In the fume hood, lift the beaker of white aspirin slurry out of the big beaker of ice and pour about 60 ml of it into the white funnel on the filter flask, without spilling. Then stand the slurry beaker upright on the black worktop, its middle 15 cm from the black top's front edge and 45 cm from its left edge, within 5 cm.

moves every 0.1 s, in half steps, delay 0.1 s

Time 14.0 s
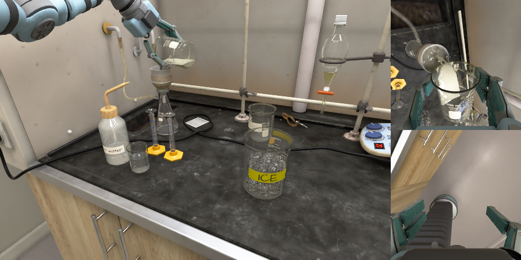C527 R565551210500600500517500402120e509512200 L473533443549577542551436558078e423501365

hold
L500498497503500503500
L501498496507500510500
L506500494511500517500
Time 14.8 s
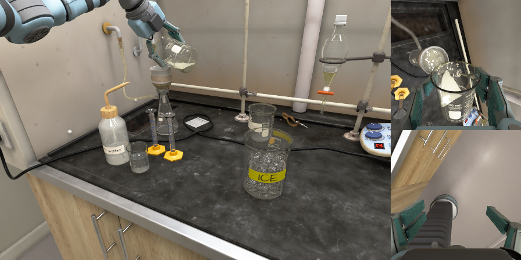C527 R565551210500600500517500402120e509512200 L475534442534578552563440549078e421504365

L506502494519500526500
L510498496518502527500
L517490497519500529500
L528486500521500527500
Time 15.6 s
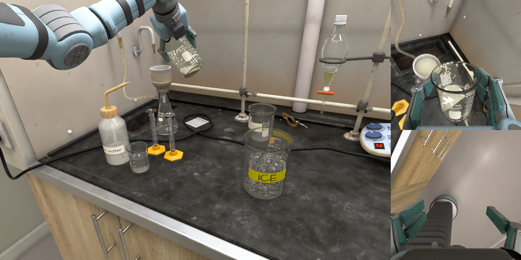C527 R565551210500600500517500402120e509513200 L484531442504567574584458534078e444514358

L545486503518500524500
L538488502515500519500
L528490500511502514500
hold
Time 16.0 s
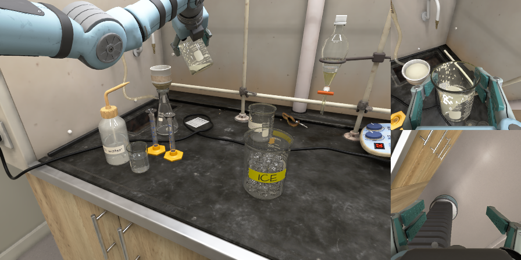C527 R565551210500600500517500402120e509513200 L492529443493558581590468530078e457511353

L504498499
hold
L499500499500500500500
hold
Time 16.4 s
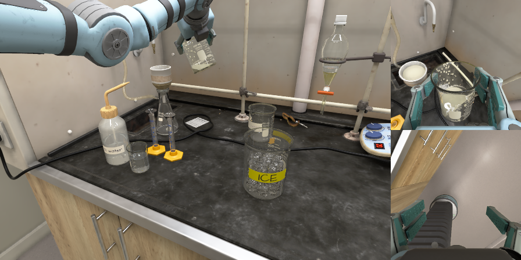C527 R565551210500600500518500402120e509512200 L493529443493557582591469529078e458511352

hold
hold
hold
hold
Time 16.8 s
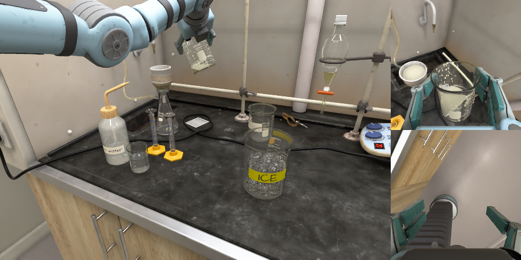C527 R565551210500600500517500402120e509512200 L493529443493557582591470529078e458511352

hold
hold
hold
hold
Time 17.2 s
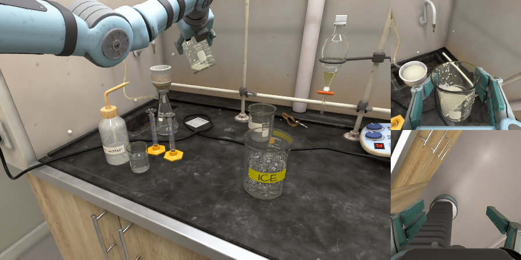C527 R565551210500600500517500402120e509512200 L493529443493557582591470529078e458511352

hold
hold
hold
L499498493501502501500
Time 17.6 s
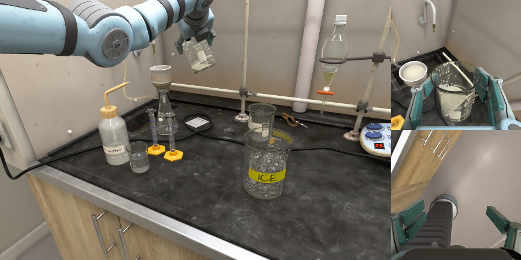C527 R565551210500600500518500402120e509512200 L493529443493557582591470529078e458511352

L499498487503506503500
L499498484503508503500
L497498483503508503500
L496498473506512506500
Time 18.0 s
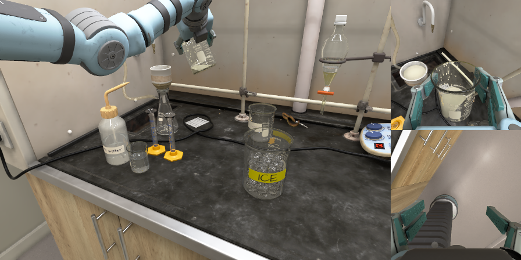C527 R565551210500600500517500402120e509512200 L493529441496555583592471524078e453517353

L496500462507518510500
L495502449508524511500
L497504442510528513500
L495506435511530511500
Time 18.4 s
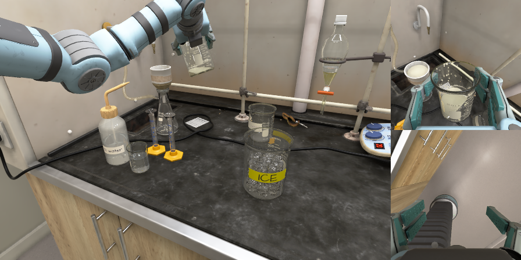C527 R565551210500600500517500402120e509512200 L493529432505549587597475508078e438525356

L495508429513530513500
L495510426514530512500
L498514424514530512500
L498522415514532512500
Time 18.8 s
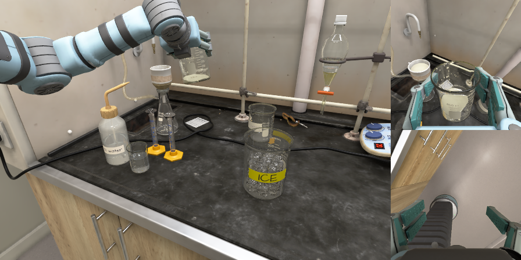C527 R565551210500600500517500402120e509512200 L492531417521540589597484484078e419521360

L498528412515530510500
L498536409515528510500
L500542414514524509500
L500554417514520506500
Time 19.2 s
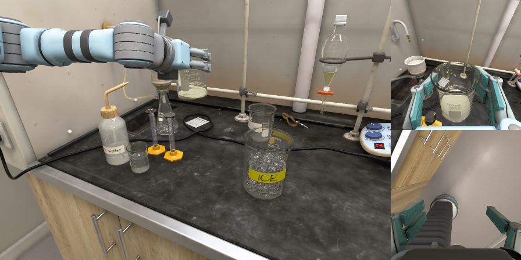C527 R565551210500600500517500402120e509512200 L491537399537531588593493463078e410519360

L500566425511514503500
L501576438508510503500
L502582451507506502500
L501590463
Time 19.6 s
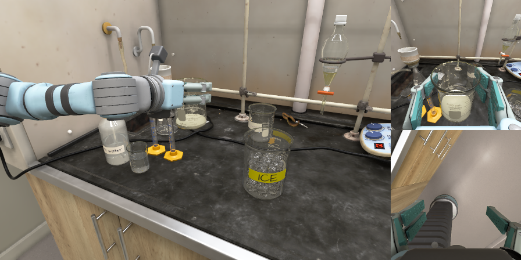C527 R565551210500600500517500402120e509512200 L491549386544526586589499455078e407539348

L499596476
L499590487499504501500
L497580494
L499564499
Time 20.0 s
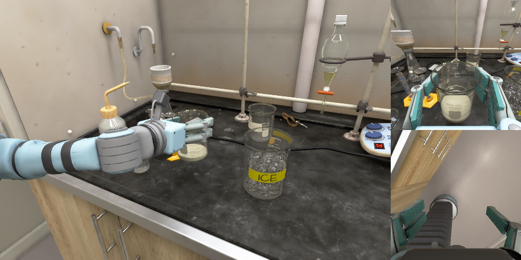C527 R565551210500600500518500402120e509512200 L491570380545523586588500453078e404556328

L499548499
L499534499
L499524499
L499516499
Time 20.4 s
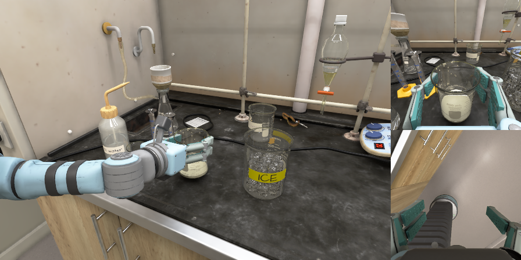C527 R565551210500600500517500402120e509512200 L491579380546524586588500453078e405558324

L497510500
L500506500
L500504500
hold
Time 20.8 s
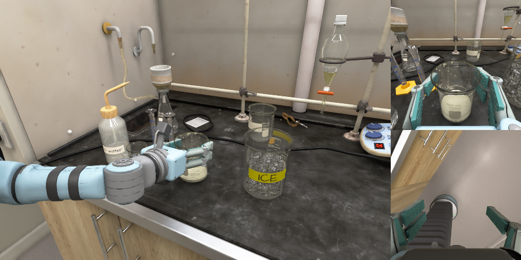C527 R565551210500600500517500402120e509512200 L491582380546524585588500453078e405558323

hold
hold
hold
hold
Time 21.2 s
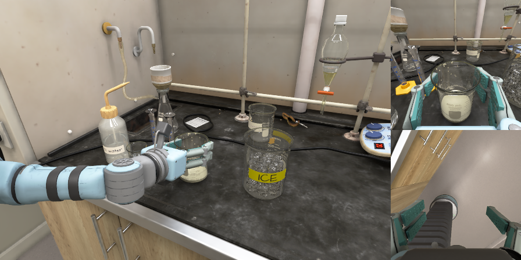C527 R565551210500600500517500402120e509512200 L491582380546524585588500453078e405558323

hold
L500502500500498500525
hold
hold
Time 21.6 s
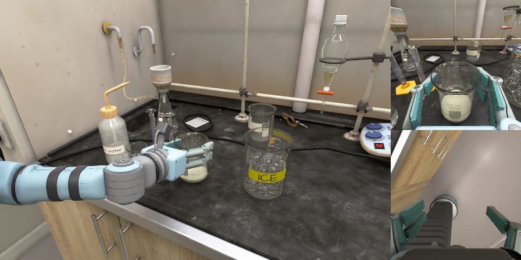C527 R565551210500600500517500402120e509512200 L491582380545524586588500453085e406559323

hold
hold
hold
L497496497
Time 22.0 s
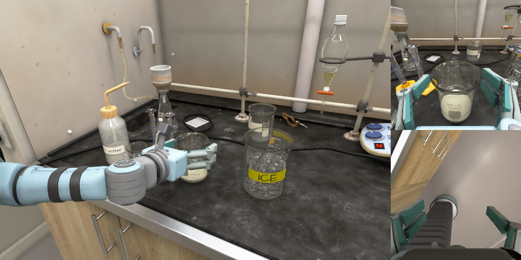C527 R565551210500600500517500402120e509512200 L491582380545524586589500453104e406559323

L496494493
L492490486
L486482474
L481472463
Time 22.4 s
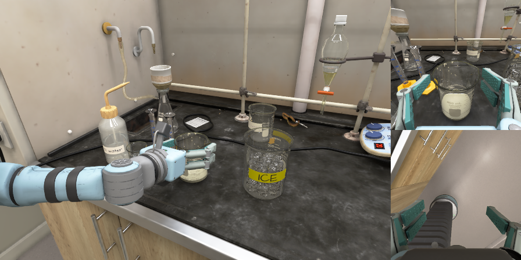C527 R565551210500600500517500402120e509512200 L489580378545525586589500453104e403559322

L477462456
L478456454501500499500
L478452457
L481456466
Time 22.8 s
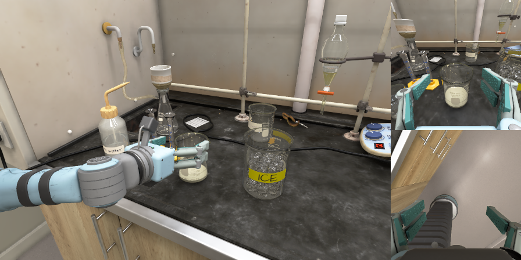C527 R565551210500600500517500402120e509512200 L485572369546525586588500453104e398559318

L489464477
L495474486
L497484491
L497492497
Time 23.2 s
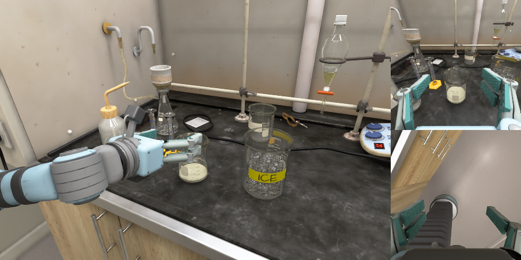C527 R565551210500600500517500402120e509512200 L482566364545525586588500453104e396559316

L499496499
hold
hold
hold
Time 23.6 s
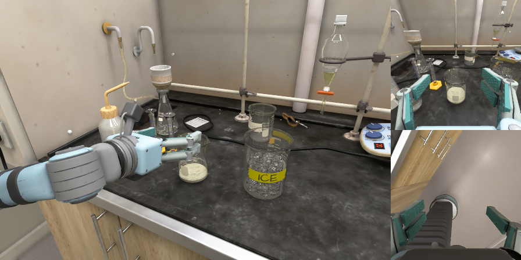C527 R565551210500600500517500402120e509512200 L482565364545524586588500453104e396559316

hold
hold
L501500501
hold
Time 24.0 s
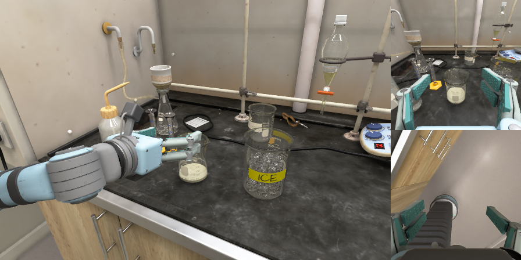C527 R565551210500600500517500402120e509512200 L482565364545524586588500453104e396559316

hold
hold
hold
hold
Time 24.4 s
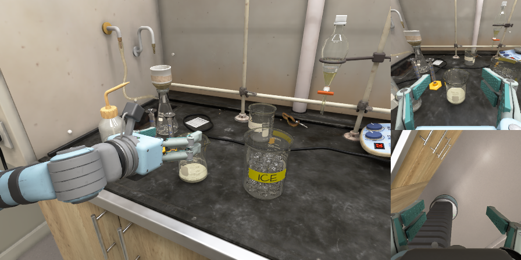C527 R565551210500600500517500402120e509512200 L482565364545524586588500453104e396559316

hold
hold
hold
hold
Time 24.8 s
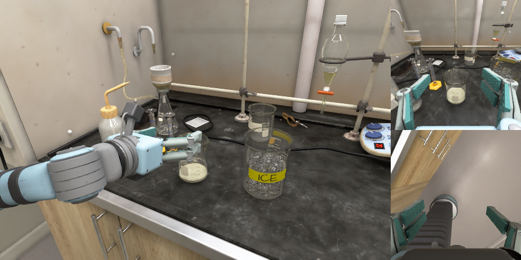C527 R565551210500600500517500402120e509512200 L482565364545524586588500453104e396559316

hold
hold
hold
hold
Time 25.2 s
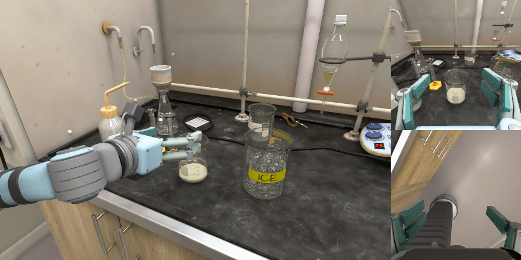C527 R565551210500600500517500402120e509512200 L482565364545524586588500453104e396559316

hold
hold
hold
hold
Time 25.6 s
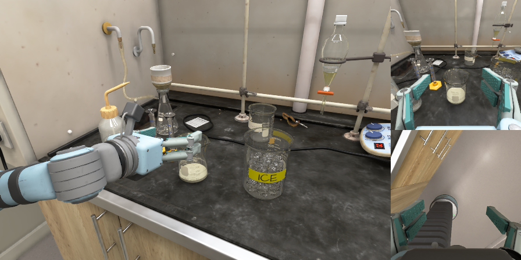C527 R565551210500600500517500402120e509512200 L482565364545524586588500453104e396559316

done
